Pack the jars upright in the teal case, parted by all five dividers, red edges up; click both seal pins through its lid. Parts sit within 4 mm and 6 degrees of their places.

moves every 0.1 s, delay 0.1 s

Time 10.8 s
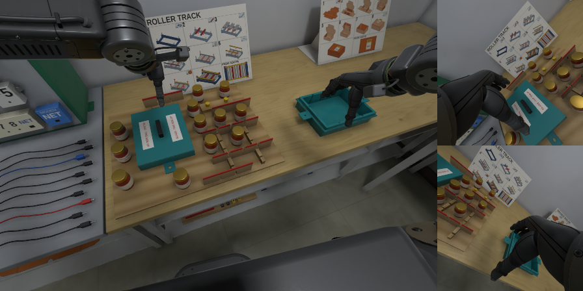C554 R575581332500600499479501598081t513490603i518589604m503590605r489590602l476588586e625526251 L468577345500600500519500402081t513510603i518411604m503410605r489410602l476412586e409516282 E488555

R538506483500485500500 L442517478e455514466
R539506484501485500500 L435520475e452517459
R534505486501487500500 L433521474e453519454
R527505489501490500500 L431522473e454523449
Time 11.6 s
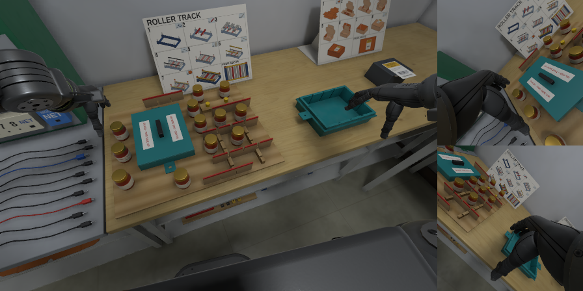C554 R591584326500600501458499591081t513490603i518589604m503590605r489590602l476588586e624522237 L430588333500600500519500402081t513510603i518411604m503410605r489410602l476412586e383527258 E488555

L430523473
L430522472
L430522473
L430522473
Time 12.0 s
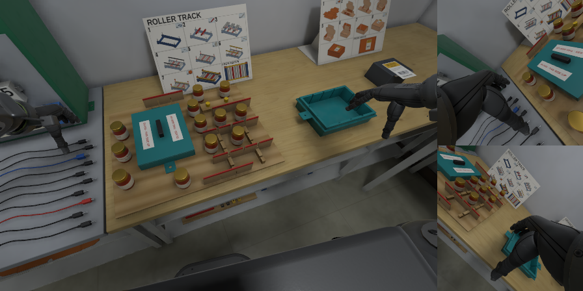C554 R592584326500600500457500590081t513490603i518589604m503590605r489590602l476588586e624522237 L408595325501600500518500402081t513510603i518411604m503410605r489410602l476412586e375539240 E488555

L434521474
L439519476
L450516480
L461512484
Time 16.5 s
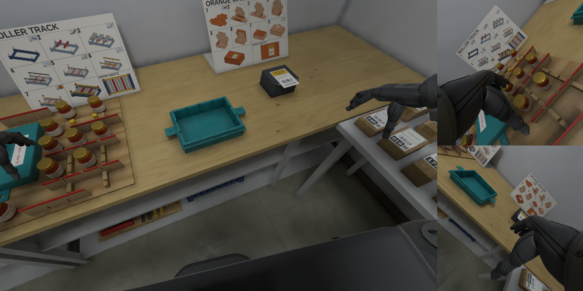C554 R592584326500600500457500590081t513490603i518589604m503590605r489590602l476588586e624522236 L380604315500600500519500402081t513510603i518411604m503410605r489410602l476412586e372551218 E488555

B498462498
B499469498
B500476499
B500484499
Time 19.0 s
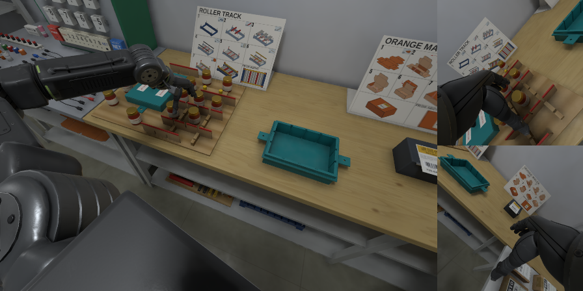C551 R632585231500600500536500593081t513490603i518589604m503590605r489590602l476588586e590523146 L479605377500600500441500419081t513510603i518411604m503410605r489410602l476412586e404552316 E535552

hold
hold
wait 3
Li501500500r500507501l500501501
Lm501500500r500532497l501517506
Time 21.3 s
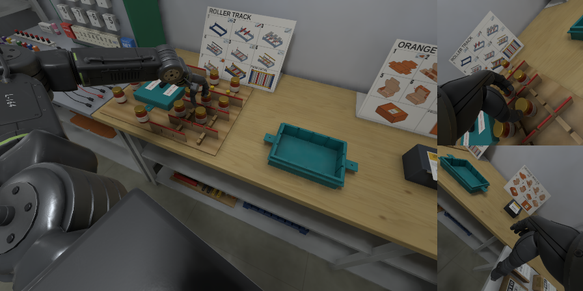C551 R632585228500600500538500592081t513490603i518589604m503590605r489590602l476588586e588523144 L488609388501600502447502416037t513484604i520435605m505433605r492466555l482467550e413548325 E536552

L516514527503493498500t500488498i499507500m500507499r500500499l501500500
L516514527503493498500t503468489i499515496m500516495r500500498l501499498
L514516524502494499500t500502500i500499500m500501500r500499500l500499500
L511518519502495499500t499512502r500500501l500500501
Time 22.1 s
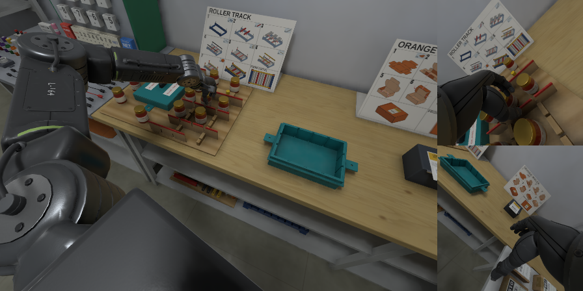C551 R632585227500600500538500592081t513490603i518589604m503590605r489590602l476588586e588523143 L496620401503600506456506410033t512483604i520438605m505438605r492466556l482467550e428548335 E536552

L501514501
L500511500
L500509499
hold
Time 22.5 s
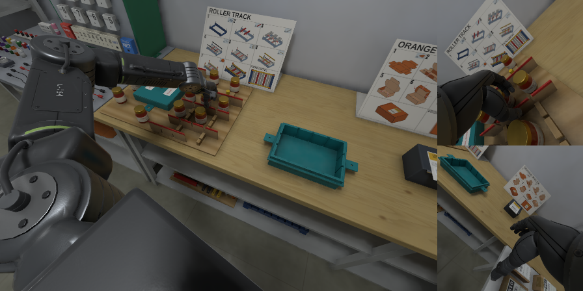C551 R632585227500600500538500592081t513490603i518589604m503590605r489590602l476588586e588523143 L497625401503600506457507410034t512484604i520438605m505437605r492466556l482467550e431550336 E536552

hold
hold
hold
L499505499t500497500i500503500m500503500
L499510498t500495500i500505500m500505500
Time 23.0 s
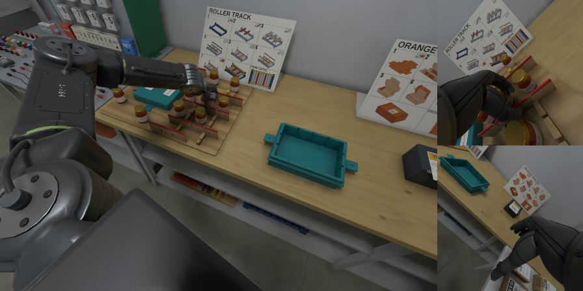C551 R632585227500600500538500592081t513490603i518589604m503590605r489590602l476588586e588523143 L497626401503600506457507410034t512484604i520438605m505437605r492466556l482467550e431551336 E536552

L499515499t500495500
L499517499t500496500i500505500m500505500
L499515499t500496500i500505500m500505500
L499512499t500496500i500505500m500505500
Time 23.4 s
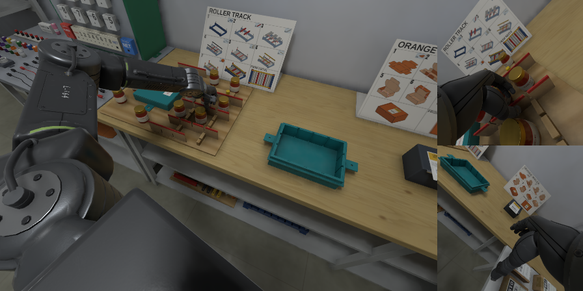C551 R632585227500600500538500592081t513490603i518589604m503590605r489590602l476588586e588523143 L497629401503600506457507410024t512479604i520443605m505442605r492466556l482467550e432552337 E536552

L499507499t500496500i500505500m500505500
Lt500496500i500505500m500505500
Lt500496500i500505500m500505500
Lt500496500i500505500m500505500
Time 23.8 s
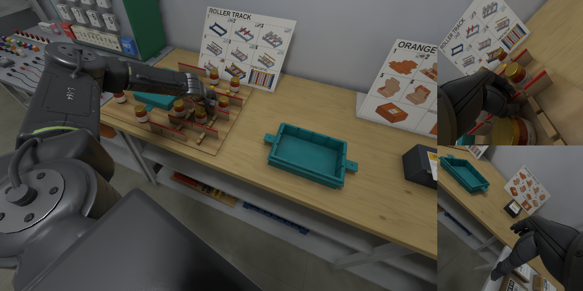C551 R632585227500600500538500592081t513490603i518589604m503590605r489590602l476588586e588523143 L496633401503600506457507410014t513475604i520449605m505448605r492466556l482467550e433554337 E536552

Lt500496500i500506500m500505500
Lt500496500i500506500m500505500
Lt500496500i500505500m500505500
Lt500495500m500504500
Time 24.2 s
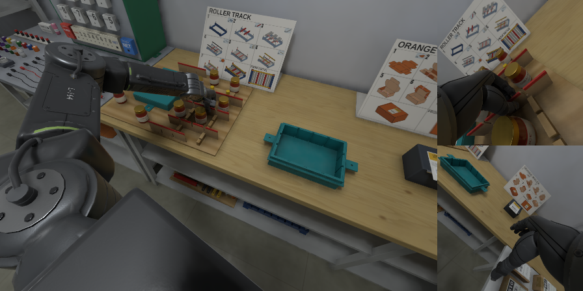C551 R632585227500600500538500592081t513490603i518589604m503590605r489590602l476588586e588523143 L496633401503600506457507410003t513470604i520455606m505454605r492466556l482467550e433554337 E536552

Lt500498500m500501499
L500498499t502479491i497513495m499510494r500500499l500500499
L500488499t506461474i493522488m498520486r500500497l500500498
L500476499t510453458i490529481m497526480
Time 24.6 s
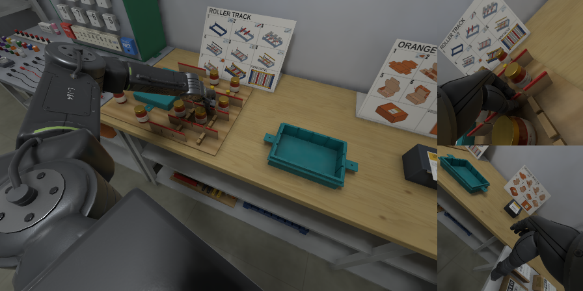C551 R632585227500600500538500592081t513490603i518589604m503590605r489590602l476588586e588523143 L496633401503600506457507410000t513468605i521457606m505456605r492466556l482467550e433554337 E536552

L499461499i489527482l501500498
L499452499t510453458i488529480m497526479r500500498l501499498
L499452499t510454459r500500498e489483494
L499459499r500500498l500500498
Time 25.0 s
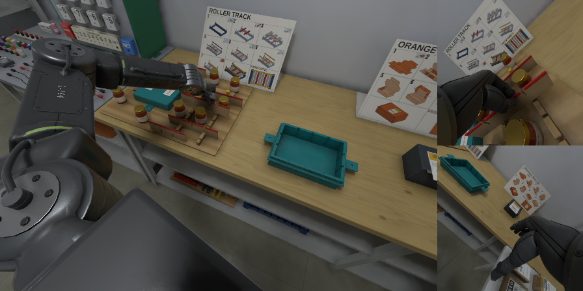C551 R632585227500600500538500592081t513490603i518589604m503590605r489590602l476588586e588523143 L496624401503600507457507410000t513466604i520457606m505457605r492467553l483467548e430551336 E536552

L499473499
L500485499m497526480r500500498l500500498
hold
hold
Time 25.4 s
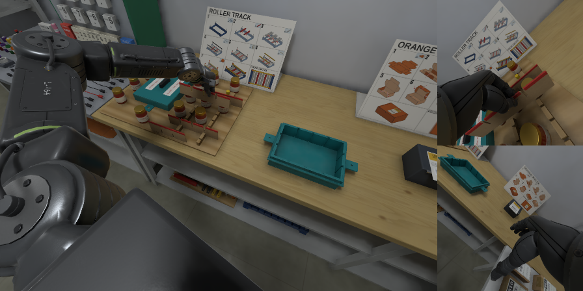C551 R632585228500600500538500592081t513490603i518589604m503590605r489590602l476588586e588523143 L496614401503600506457507410000t513466604i521458606m505457605r492467551l482467546e428547334 E536552

Lr500499498l500499498
hold
L501499498
L509499494
L520500488i488530480m497526479r499499499l500499499
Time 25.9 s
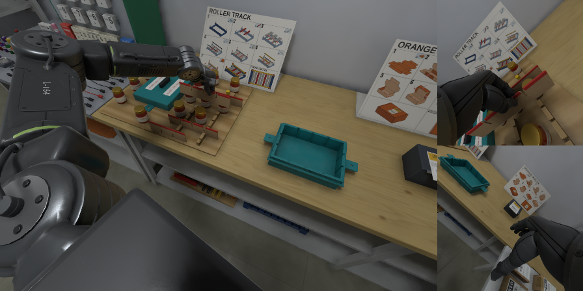C551 R632585227500600500538500592081t513490603i518589604m503590605r489590602l476588586e588523143 L497613401503600506457507410000t513466604i521458606m505457605r492466548l482466543e428547334 E536552

L535500481
L549500474500500499500
L558499470501500498500e533497514
L564499466e539497515
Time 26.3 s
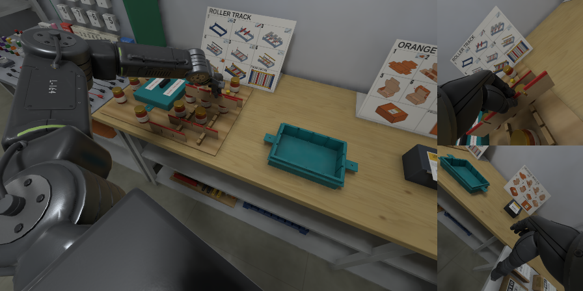C551 R632585227500600500538500592081t513490603i518589604m503590605r489590602l476588586e588523143 L505613397503600506457507410000t513466604i521458606m505458605r491465547l482465542e432547336 E536552

L566499465501500498500e542496514
L567499464501500498500e548499514
L567500464501500497500e551499512
L567499464
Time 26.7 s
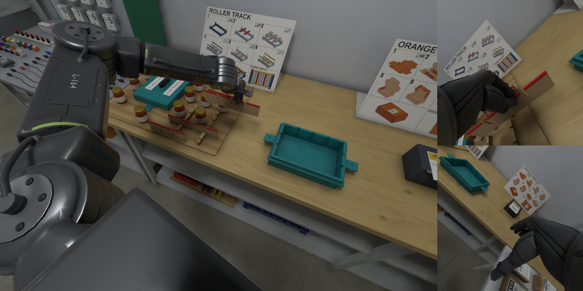C551 R632585227500600500538500592081t513490603i518589604m503590605r489590602l476588586e588523143 L524613387505600507457509410000t513466604i521458606m505458605r491465547l482465542e444546341 E536552

L567500464501501497500
L567499464
L567499464501501497500e561504501
L567500463e563502497
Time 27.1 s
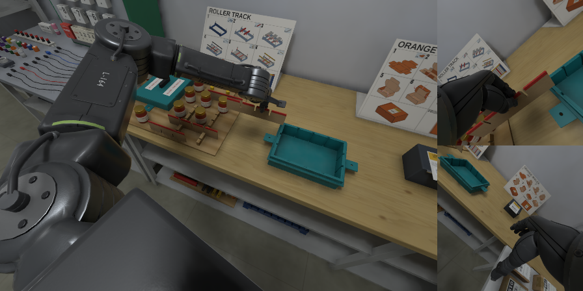C551 R632585227500600500538500592081t513490603i518589604m503590605r489590602l476588586e587523143 L545613376507599508457511410000t513466604i521458606m505458605r491465547l482465542e460546343 E536552

L567499464501500497500
L567500463
L567499464
L566500464501500498500e564508480
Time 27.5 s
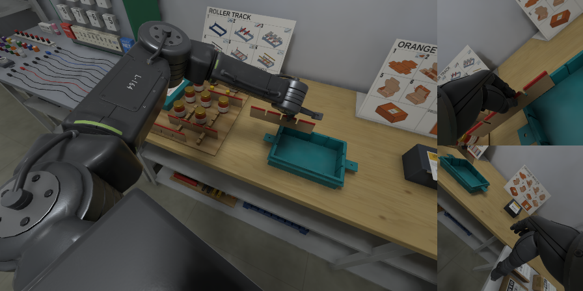C551 R632585227500600500538500592081t513490603i518589604m503590605r489590602l476588586e587523143 L565613365509599509457512411000t513466604i521458606m505458605r491465547l482465542e479548341 E536552

L560503467501500498500e559509478
L552506471501500497500e552510477
L536511479
L521514487
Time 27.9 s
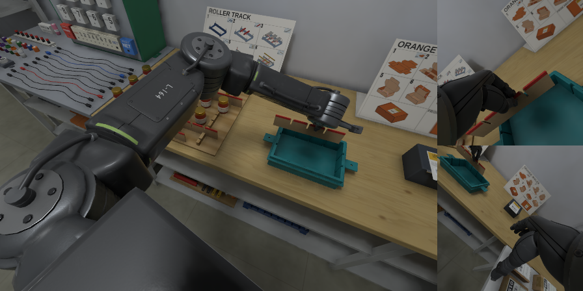C551 R632585227500600500538500592081t513490603i518589604m503590605r489590602l476588586e587523143 L585614354511599510457513411000t513466604i521458606m505458605r491465547l482465542e497550335 E536552

L509512494
hold
hold
hold
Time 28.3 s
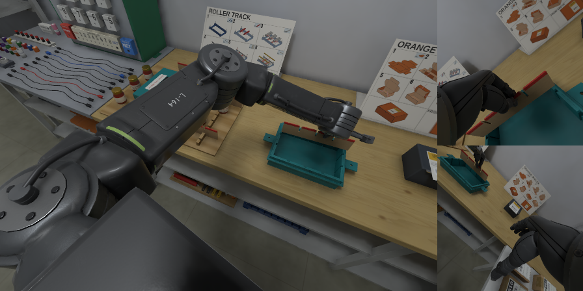C551 R632585228500600500538500592081t513490603i518589604m503590605r489590602l476588586e587523143 L590618351512599510458514411000t513466604i521458606m505458605r491465547l482465542e502553332 E536552

hold
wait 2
L498499501i488530479r500499500
L497499501
hold
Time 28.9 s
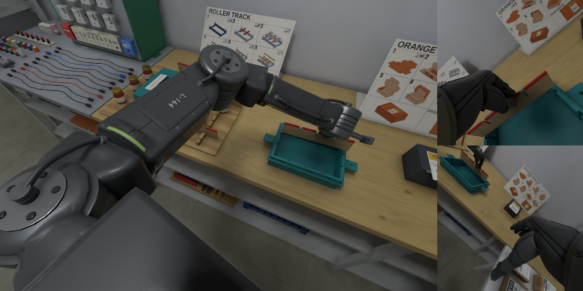C551 R632585227500600500538500592081t513490603i518589604m503590605r489590602l476588586e587523143 L590618351512599510457514411000t513466604i521458606m505458605r491465547l482465542e503554332 E536552

hold
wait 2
L499502500
L498505500
L498508500
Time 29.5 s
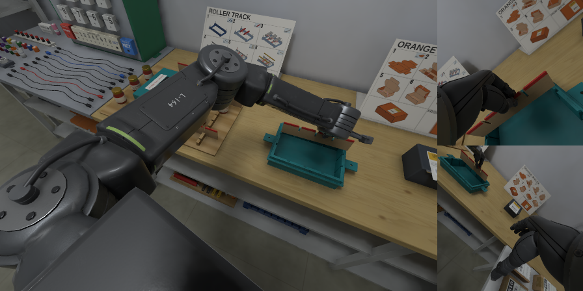C551 R632585227500600500538500592081t513490603i518589604m503590605r489590602l476588586e587523143 L590618351512599510458514411000t513466604i521458606m505458605r491464547l482465542e502554332 E536552

L498509500
L497509500
L497508500
L497507500500499501500
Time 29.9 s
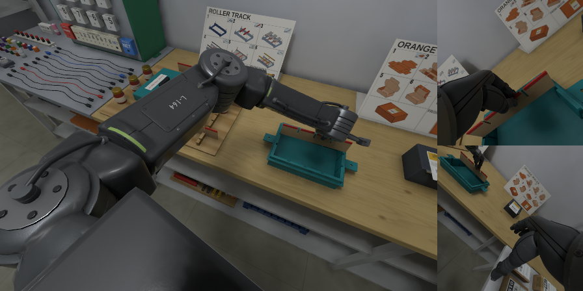C551 R632585227500600500538500592081t513490603i518589604m503590605r489590602l476588586e587523143 L590621352512599510458514411000t513466604i521458606m505458605r491464547l482465542e502555332 E536552

L498506500
L499509500501500502500
L499512500501500502500
L500518499502500503500
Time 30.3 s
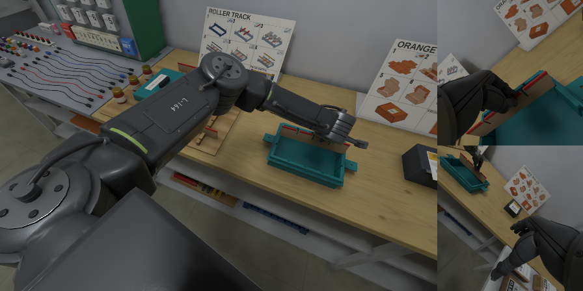C551 R632585228500600500538500592081t513490603i518589604m503590605r489590602l476588586e587523143 L590623352511599510458514410000t513466604i521458606m505458605r491464547l482465542e503557331 E536552

L500522499502500503500
L499523499
L499521499
L499517500
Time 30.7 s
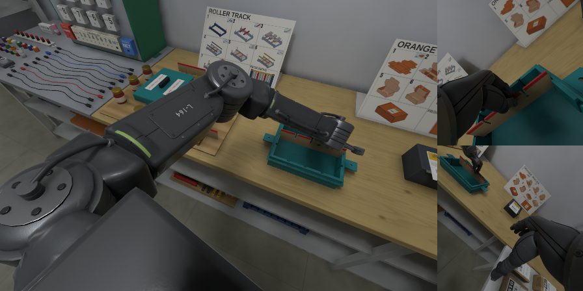C551 R632585228500600500538500592081t513490603i518589604m503590605r489590602l476588586e587523143 L590629352508599512457514411000t513466604i521458606m505458605r491464547l482465542e505561329 E536552

L499513500e506505495
L498509500e504503497
hold
Li488531478m496526479
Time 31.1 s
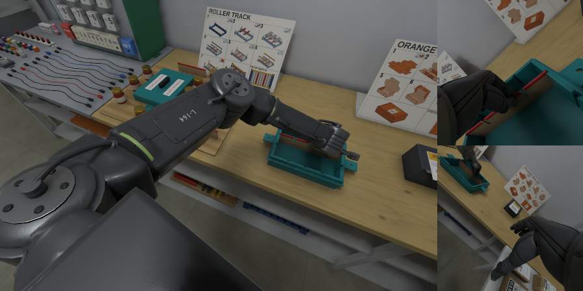C551 R632585227500600500538500592081t513490603i518589604m503590605r489590602l476588586e587523143 L590634352508599512457515411000t513466604i521458606m505458605r491464547l482465542e506563328 E536552

hold
hold
L499500500500499500500t504471484i494517491m498515491
Lt499500500i501500500m499500500
Lt500501500i500499500m500499500
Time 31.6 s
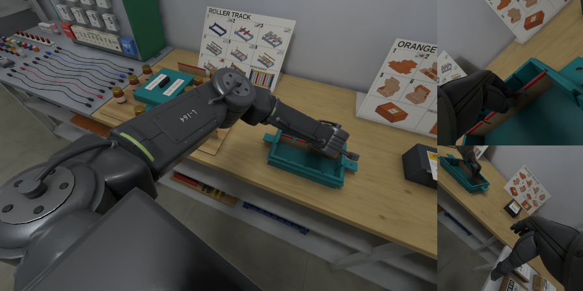C551 R632585228500600500538500592081t513490603i518589604m503590605r489590602l476588586e587523144 L590634352508599512458515411000t513467604i521458606m506457605r491464547l482465542e507563328 E536552

Lt500501500i500499501m500499500
Lt501501499i499498500m500498499
Lt500502500i499498500
Lt500508500i500490499m500491499r500500501l500501503
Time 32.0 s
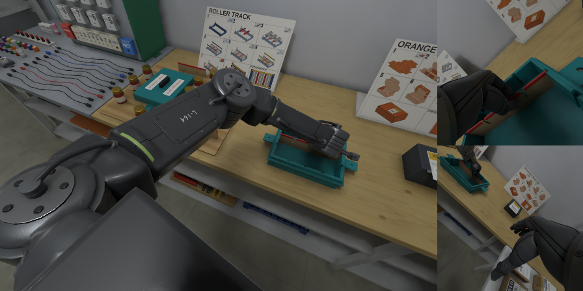C551 R632585228500600500538500592081t513490603i518589604m503590605r489590602l476588586e587523143 L590635352508599512458515410002t513470604i521456606m505455605r491464547l482465542e507563328 E536552

L498497499t500514500i500481498m500487500r500502505l500501502
L498487499t500516500i500480498m500484500r500501504l501502505
L498474500t500509500i499487499l500501502
L497458500t500503500i500496500r500502503l501502503
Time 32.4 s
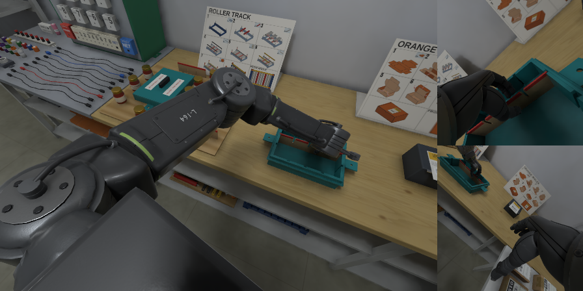C551 R632585227500600500538500592081t513490603i518589604m503590605r489590602l476588586e587523143 L590633351508599512458515410031t513483604i520439605m505441605r491465551l482466546e507562328 E536552

L492447502r500502503l501501502
L475450506l501501502e473465519
L456460511499500501500
L439475515r500499501l500500501
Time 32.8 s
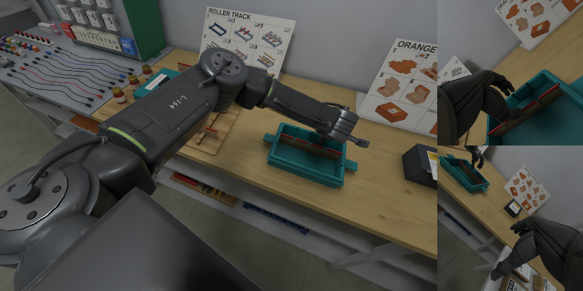C551 R632585228500600500538500592081t513490603i518589604m503590605r489590602l476588586e587523143 L586619353508599513458515410035t513484604i520437605m505437605r491467554l482468548e502555332 E536552

L430487517
L425495518498500501500r500499501e432488521
L424498518l500500501e432490516
L424499518498500501500e430490511
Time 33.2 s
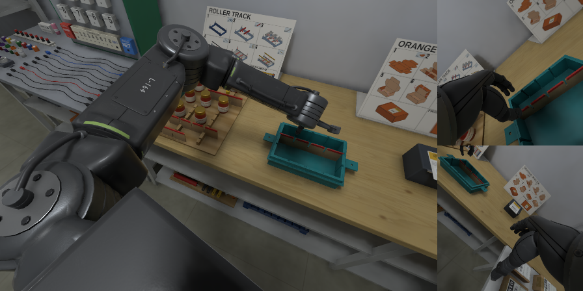C551 R632585227500600500538500592081t513490603i518589604m503590605r489590602l476588586e587523143 L567614358507599512458514410034t513484604i520437605m505437605r492466555l482468549e485548340 E536552

L423500518
L423500518498500502500
L422500518
L423500518e426498490
